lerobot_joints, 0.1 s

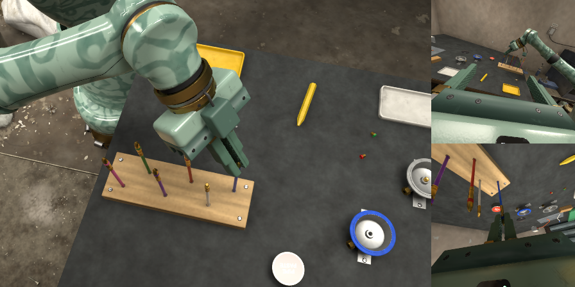R joints 122 25 -76 81 102 -100 74, 732 -106 142, 58 12 -81, -21 98 0, 7. L joints -49 72 101 141 141 -35 172, 455 259 241, 67 -74 -10, -74 -67 6, 110. Torso joints 104. Camera 861 -239 627, -32 24 -92, 60 80 0
{"right_j1.pos": 122.1, "right_j2.pos": 24.9, "right_j3.pos": -76.5, "right_j4.pos": 81.2, "right_j5.pos": 101.6, "right_j6.pos": -99.7, "right_j7.pos": 74.1, "right_grip.pos": 6, "left_j1.pos": -48.5, "left_j2.pos": 72.4, "left_j3.pos": 101.1, "left_j4.pos": 141.1, "left_j5.pos": 141.1, "left_j6.pos": -35.1, "left_j7.pos": 172.3, "left_grip.pos": 100, "t1.pos": 104.4}

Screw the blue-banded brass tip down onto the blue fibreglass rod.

{"right_j1.pos": 129.1, "right_j2.pos": 15.3, "right_j3.pos": -87.6, "right_j4.pos": 73.6, "right_j5.pos": 105.4, "right_j6.pos": -111.8, "right_j7.pos": 110.9, "right_grip.pos": 5, "left_j1.pos": -48.6, "left_j2.pos": 72.5, "left_j3.pos": 101.2, "left_j4.pos": 141.1, "left_j5.pos": 141.0, "left_j6.pos": -35.1, "left_j7.pos": 172.4, "left_grip.pos": 100, "t1.pos": 104.3}
